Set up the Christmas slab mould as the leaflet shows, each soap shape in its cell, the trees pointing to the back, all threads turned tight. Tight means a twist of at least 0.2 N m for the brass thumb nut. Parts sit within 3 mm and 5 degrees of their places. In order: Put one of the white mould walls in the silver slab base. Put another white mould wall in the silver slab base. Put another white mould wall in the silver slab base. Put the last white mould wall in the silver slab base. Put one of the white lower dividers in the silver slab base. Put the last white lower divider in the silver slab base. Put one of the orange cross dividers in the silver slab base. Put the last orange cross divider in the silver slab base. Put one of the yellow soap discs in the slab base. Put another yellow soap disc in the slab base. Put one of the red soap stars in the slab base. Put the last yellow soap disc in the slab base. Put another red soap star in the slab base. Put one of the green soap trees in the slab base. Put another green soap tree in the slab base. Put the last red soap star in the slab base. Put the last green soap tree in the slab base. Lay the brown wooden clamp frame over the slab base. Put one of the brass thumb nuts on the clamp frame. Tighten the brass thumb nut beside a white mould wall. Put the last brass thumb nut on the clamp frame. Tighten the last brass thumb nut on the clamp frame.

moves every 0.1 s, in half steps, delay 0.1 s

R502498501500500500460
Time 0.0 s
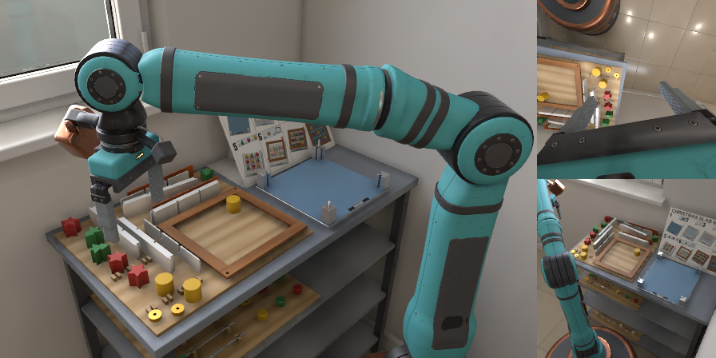C530 R450610407500600500464500407110

R500500510500500500460
R497502525500502500460
R493518553500504500460
R488542581500510500466
R482568607500514500500
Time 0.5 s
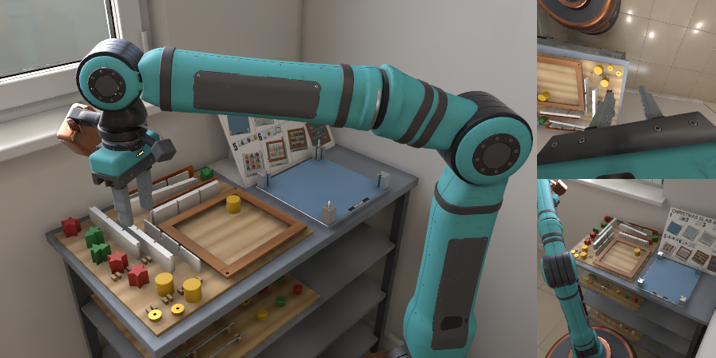C530 R449612412500600500463500407032

R479586622500518500500
R478594628502522501500
R476598629502524501500
R476600629502526501500
R478600628502526501500
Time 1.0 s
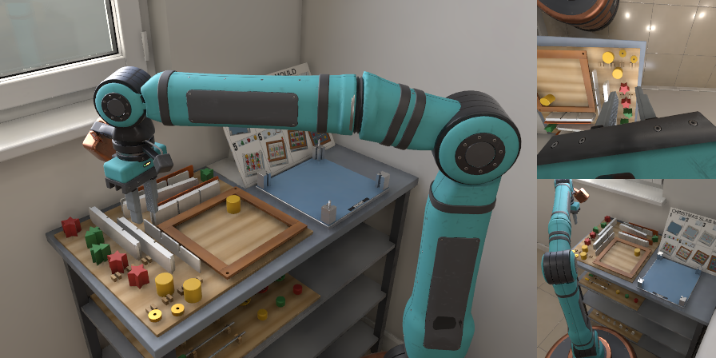C530 R444631437500600499450500413030

R479604626502526501500
R480610620503524499500
R483610605503520499500
R485608585503516499500
R490592556502512501500
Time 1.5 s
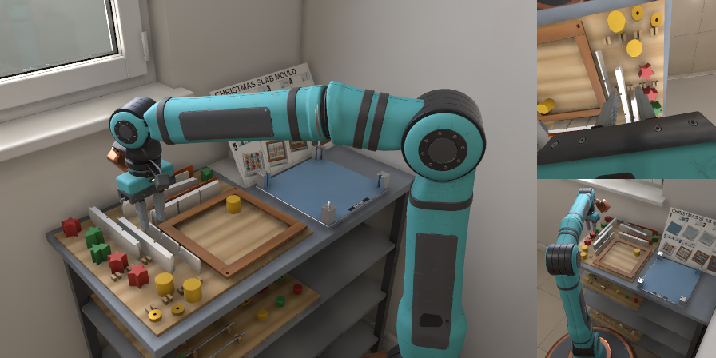C530 R439654462501600499436500424030

R495572533
R498544513
R501522506
R502506501
hold
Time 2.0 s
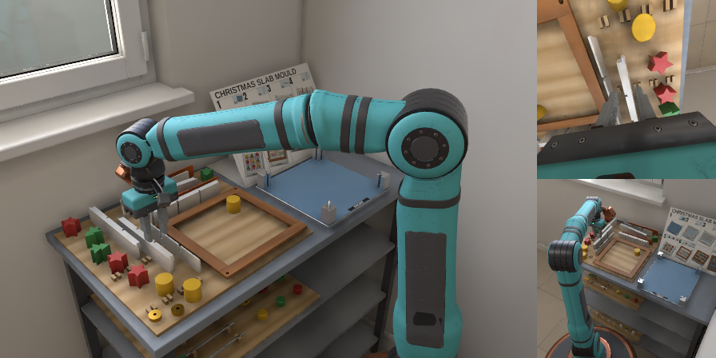C530 R438666468500600500432500426030

hold
hold
hold
R503496499
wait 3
R501500498
R501516498500502500500
R502534497500504500500
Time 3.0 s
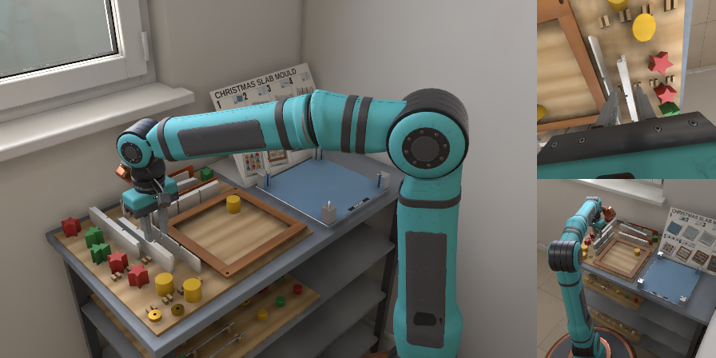C530 R438666468500600500432500426030

R501554498
R501560498
R503554499
R503540499
hold
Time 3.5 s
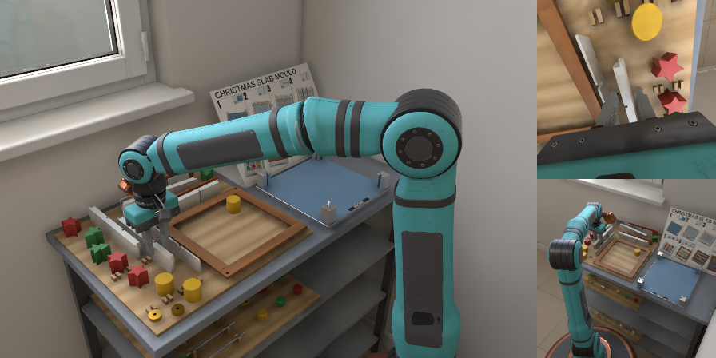C530 R438677468500600500431500427030

R501508498
hold
R503498499500500500477
hold
hold
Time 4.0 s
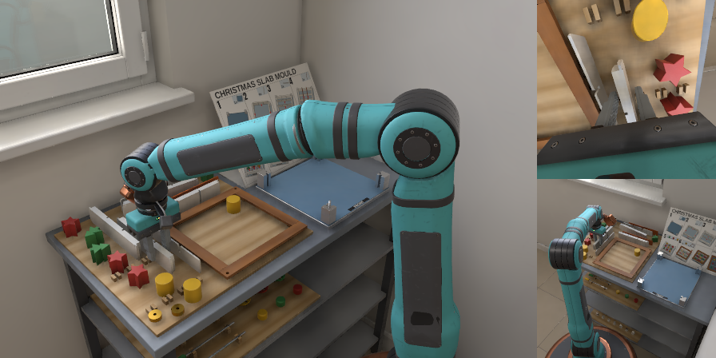C530 R438680468500600500431500427029

hold
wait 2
R500478500
R503458502
R519436511
R542426524502500501500
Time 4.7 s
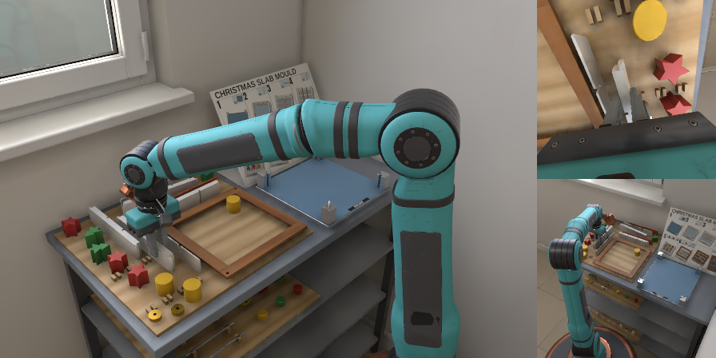C530 R438677468501600500431500427014

R575430542
R600438559
R619454570
R629466577
R634478577
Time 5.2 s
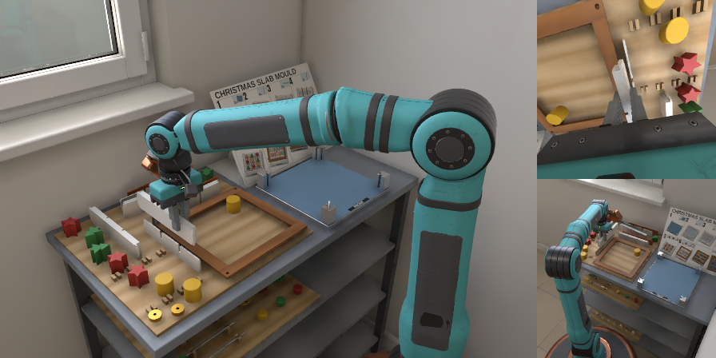C530 R453664477500600500431500428014

R635484579501502498500
R635486579
R635488579
R634488580
R635490579503502499500
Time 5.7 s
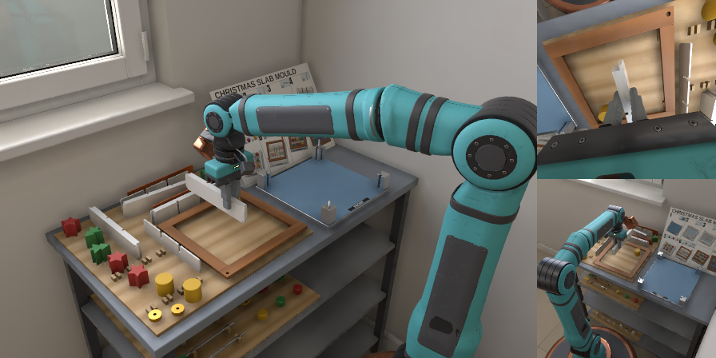C530 R482661494500600499430499428014

R634490580
R635492579
R634494577
R632500576
R618510569
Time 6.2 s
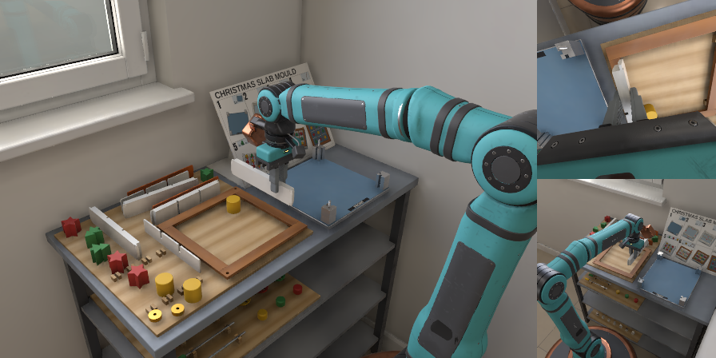C530 R510659511500600500430499429014

R600520559
R569526540
R543528525
R521520512
hold
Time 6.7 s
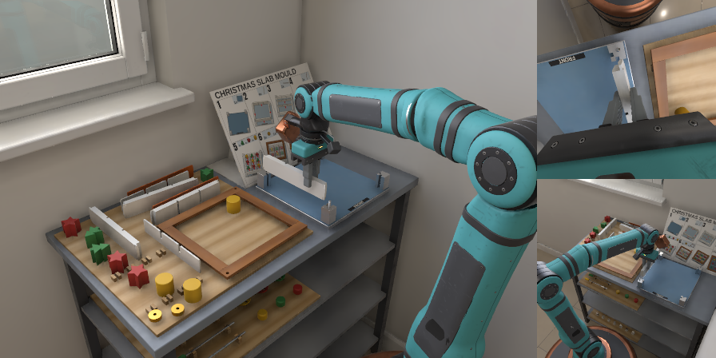C530 R529663522500600500430500429014

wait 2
R501498498
R501502498500502500500
R501506498
R501510498
R501510498
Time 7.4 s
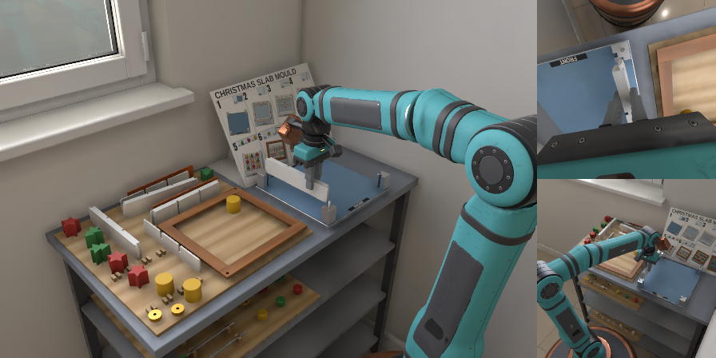C530 R530665523501600500429500429014

R502510497502500501500
R501510498
R501512498
R501512498
R501512498
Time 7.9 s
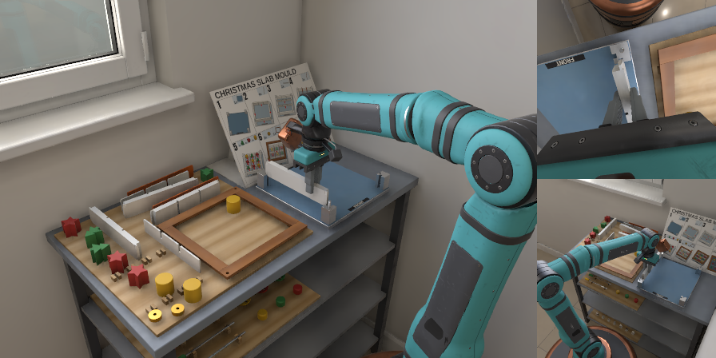C530 R530668523500600500429501429014

R501512498
R501512498
R501512498
R501510498
R501510498
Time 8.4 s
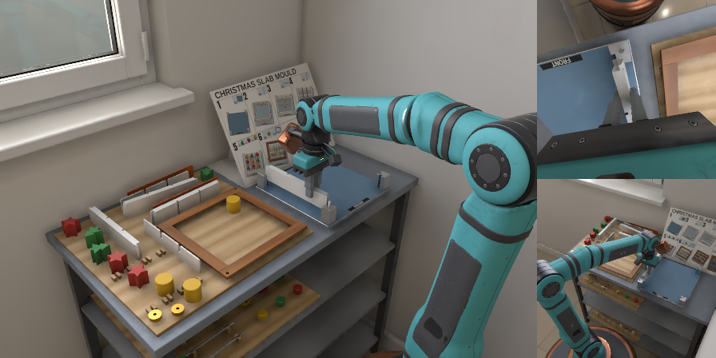C530 R530672523501600500429501429014

R501510498
R501512498
R501512498
R501512496
R501510496
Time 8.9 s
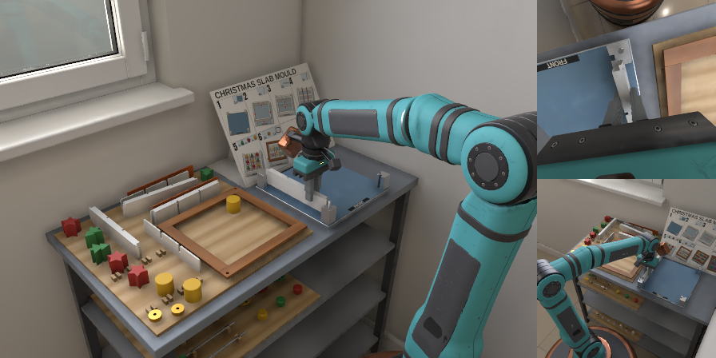C530 R530675523500600500429501429014

R499510497
R501512498
R501512498
hold
hold
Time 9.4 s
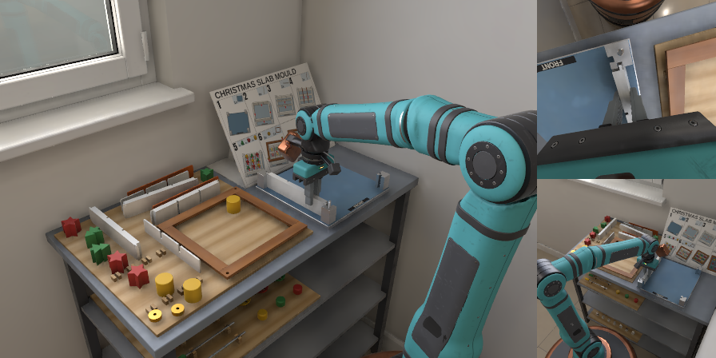C530 R530678523501600500429501429014

R499498497
hold
hold
R501500498500500500512
hold
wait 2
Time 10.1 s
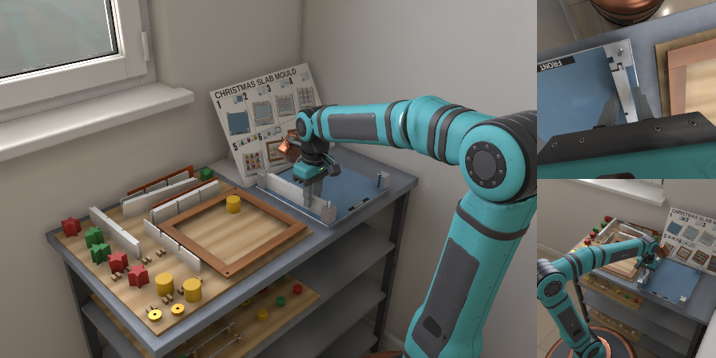C530 R530678523501600500429501429026

R501488498
R501470498
R499450497
R499436497
R487438498500496500500
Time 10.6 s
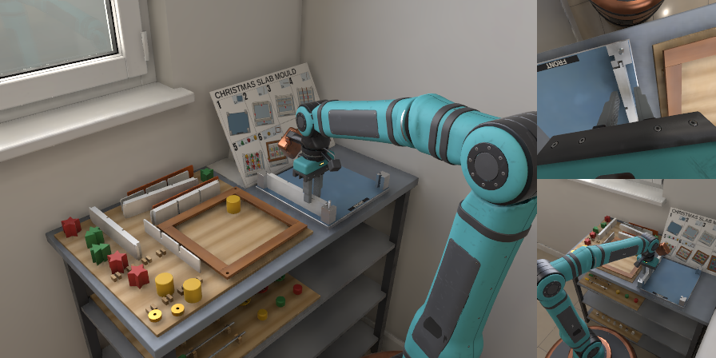C530 R530673523501600500429501429026

R464448499500490500500
R430464500500474500495
R392476501500454500500
R366484500500434500500
R349488501499418502500
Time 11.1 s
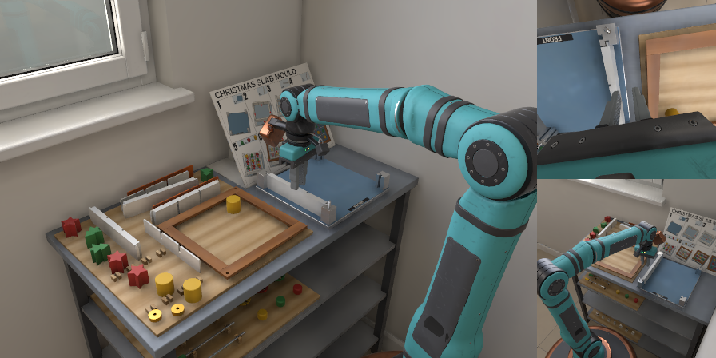C530 R517664523501600501443501418021

R345492500499408502500
R346494498499400502500
R346496498499398502500
R346496498499396502500
R343498499499400502500
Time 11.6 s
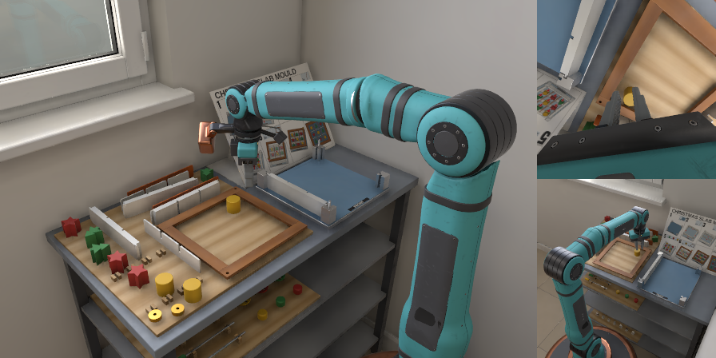C530 R485663523501600501508501400021

R343500499499404502500
R352504500499418502500
R369506500499434502500
R395510501499454502500
R426514498499472502500
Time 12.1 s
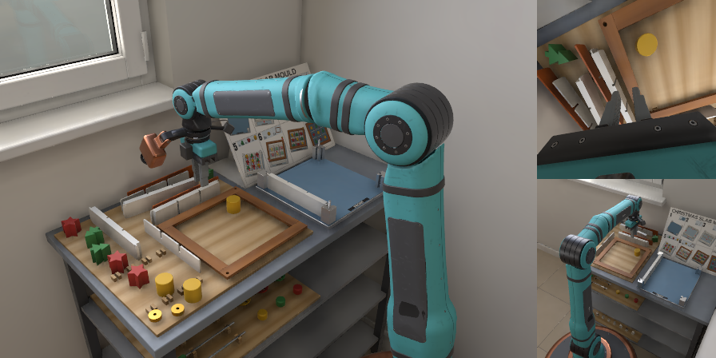C530 R453664524501600501565500424021

R457514499499486502500
R480508498499494502500
R494502498
hold
hold
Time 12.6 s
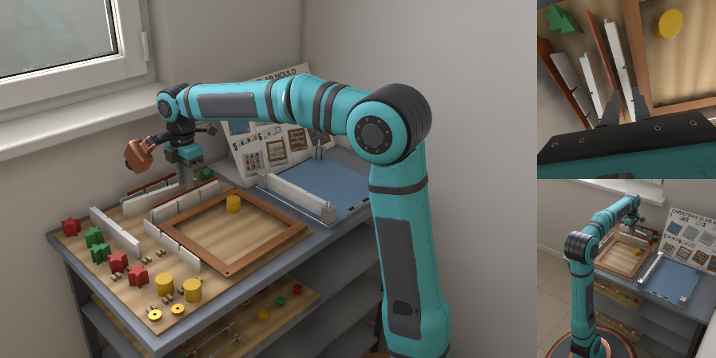C530 R446666524500600500572500431021

hold
R502514501500500500503
R502534501
R502552501
R500558500502498501500
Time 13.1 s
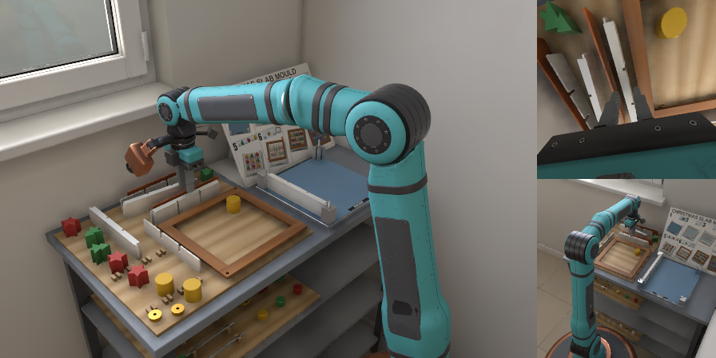C530 R446670524500600500572500431024

R501550498
R501538498
R501522498
R501508498
hold
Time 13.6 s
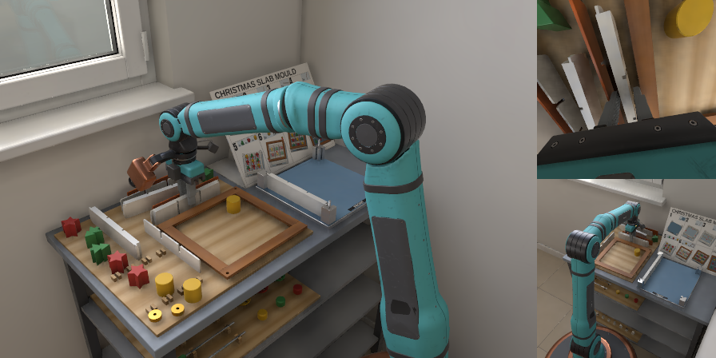C530 R446679524500600500573500431024

R502498497500500500483
hold
hold
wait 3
R503478499
R508458503500502500500
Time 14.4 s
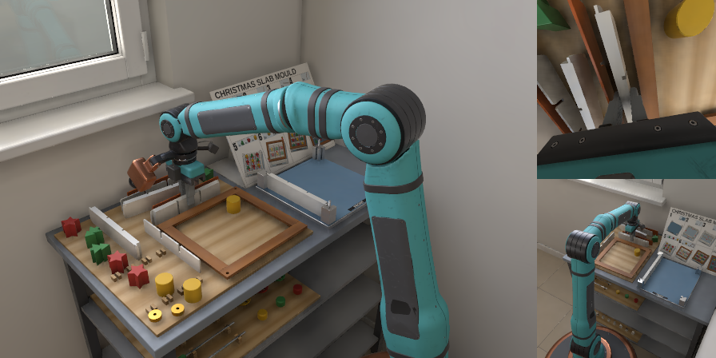C530 R446679524500600500573500431014

R526434511500508500500
R551426521500516500500
R585430535500526500500
R615442548500536500500
R636458557500546500500
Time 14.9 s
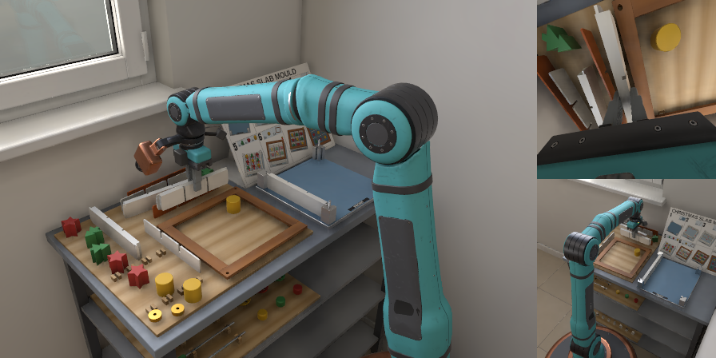C530 R453668527500600500567500426014

R645470561501554498500
R647480562501558498500
R647484562501562498500
R647488562501566498500
R647488562501570498500
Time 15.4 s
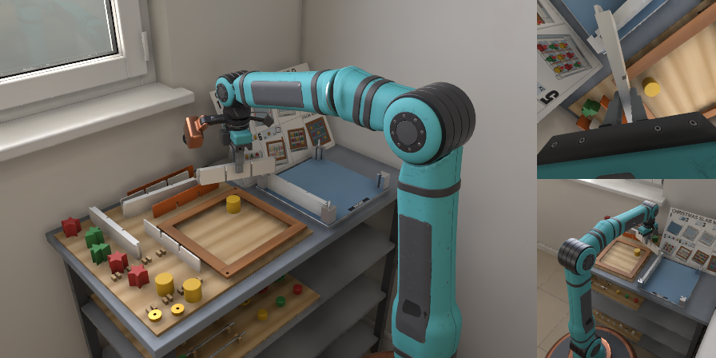C530 R482662540499600500534500406014

R648488563502570497500
R648488563502570497500
R648486563502570497500
R647488562501568498500
R648488563501564498500
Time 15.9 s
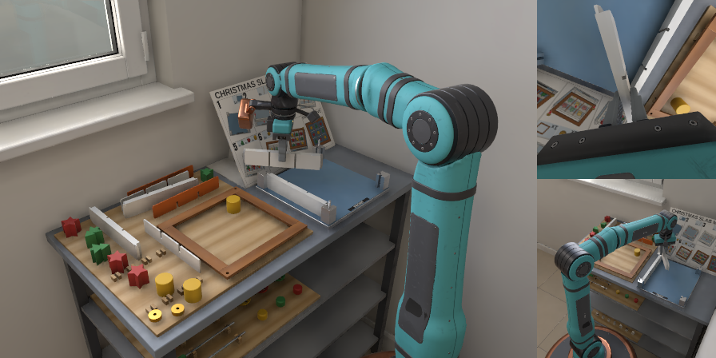C530 R513660554500600500483500401014

R648492563501562498500
R648494563501556498500
R645500561501552498500
R631508556502542497500
R611518547502532497500
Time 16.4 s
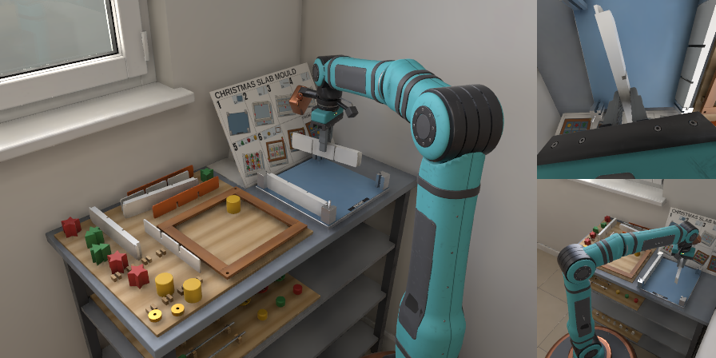C530 R544659567499600500442499418014

R579526533502520497500
R550530520501510498500
R523522509
hold
hold
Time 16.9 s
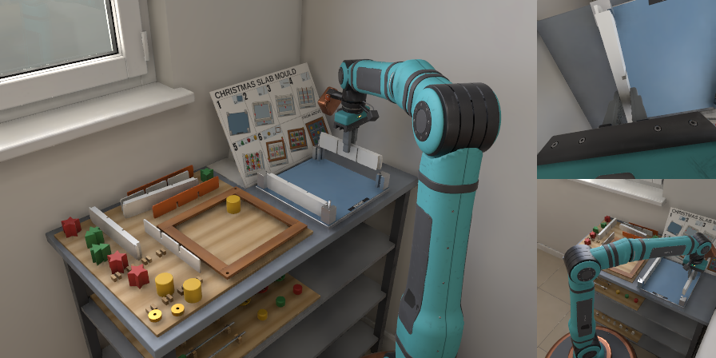C530 R561664575501600500430501428014

hold
hold
R501500498
R502506497
R502510497
R502510497
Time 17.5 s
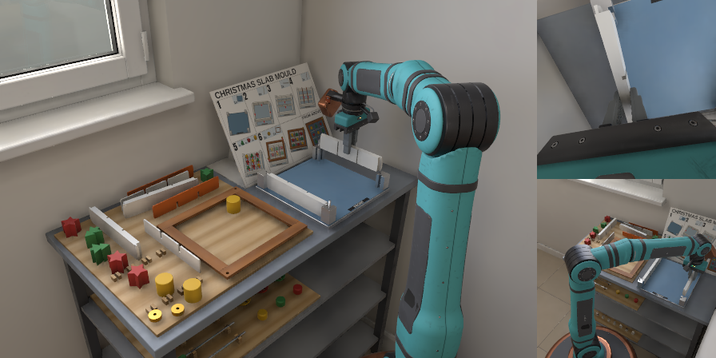C530 R561666575501600501430501428014

R499510497
R499510497
R499512497
R501512498502502501500
R501512498
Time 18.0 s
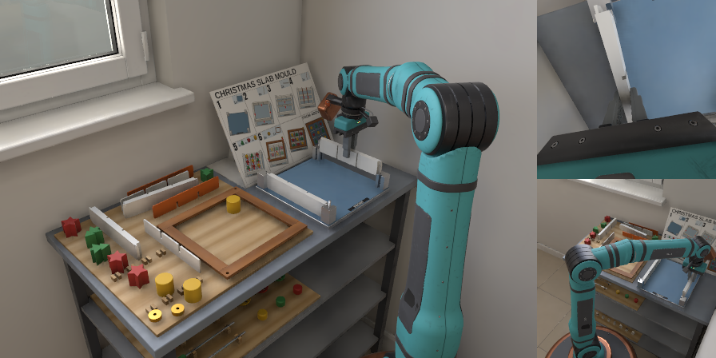C530 R561669575501600501430501429014

R502510497
R502510497
R502510497
R501510498500500500500
R501512498
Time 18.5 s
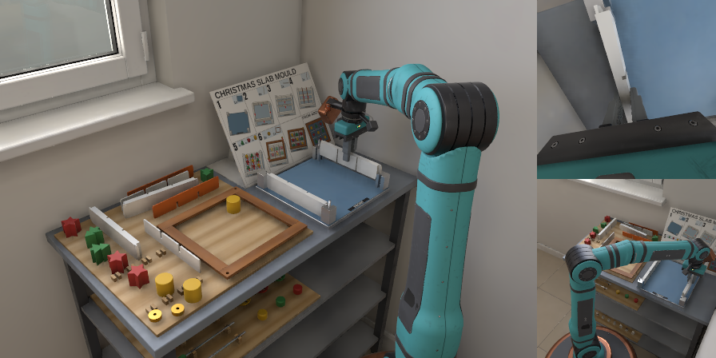C530 R561672575500600501430501429014

R501512498
R499512497
R499510497
R499510497
R501510498
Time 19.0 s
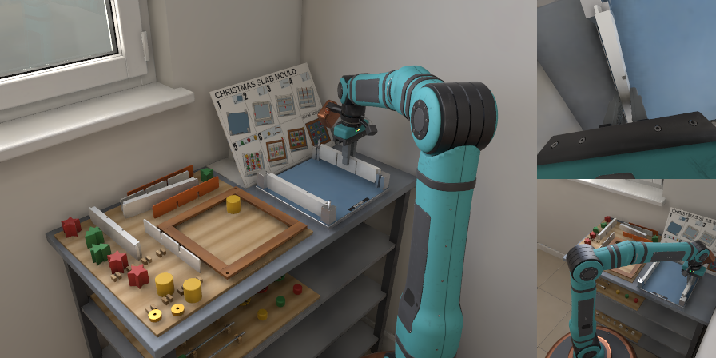C530 R561675575501600501430501429014

R501512498
R501512498
R501508498
hold
hold
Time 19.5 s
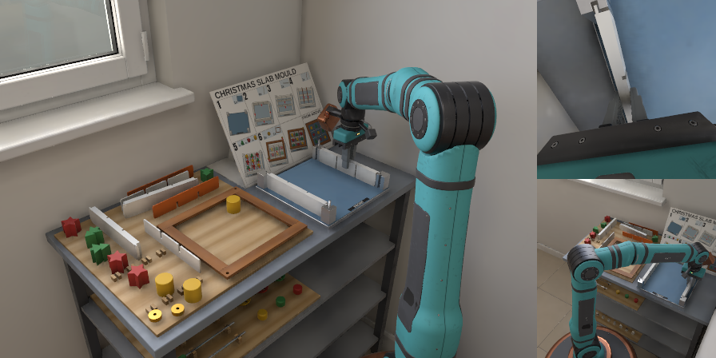C530 R561678575501600501430501429014

hold
R502498497500500500512
hold
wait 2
R499488497
R499470497
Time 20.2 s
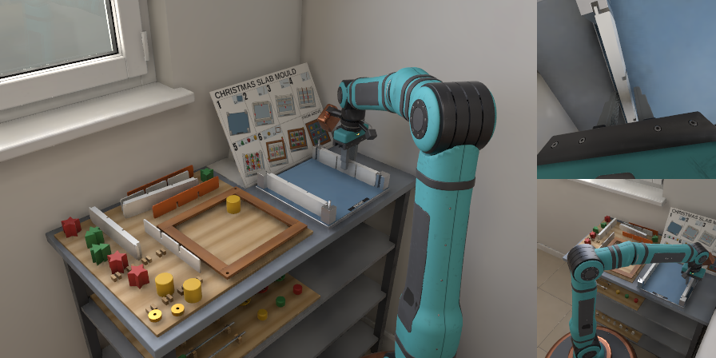C530 R561678575501600501430501429026

R499448497
R499434497
R485434490500496500500
R463448477500486500500
R429464456500472500504
